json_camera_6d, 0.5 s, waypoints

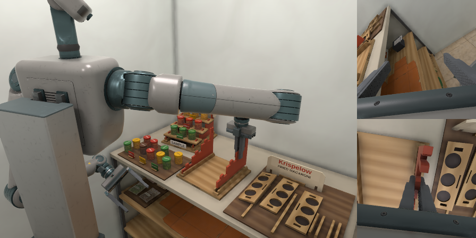R 294 179 1165, 3 92 38, 73 24 -64, 9. L -197 367 1115, 78 57 -27, -63 70 -34, 128. Base. Camera 1629, -2 -92 -38
{"right": {"position": [0.294, 0.179, 1.165], "rotation": [0.685, -0.294, 0.667, 0.728, 0.243, -0.641], "gripper": 0.009}, "left": {"position": [-0.197, 0.367, 1.115], "rotation": [0.002, -0.434, -0.901, -0.630, 0.699, -0.338], "gripper": 0.128}, "base": [0.000, 0.000, 0.000]}

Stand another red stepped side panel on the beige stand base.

{"right": {"position": [0.294, 0.183, 1.167], "rotation": [0.685, -0.294, 0.667, 0.728, 0.243, -0.641], "gripper": 0.000}, "left": {"position": [-0.197, 0.367, 1.115], "rotation": [0.001, -0.436, -0.900, -0.630, 0.699, -0.339], "gripper": 0.128}, "base": [0.000, 0.000, 0.000]}
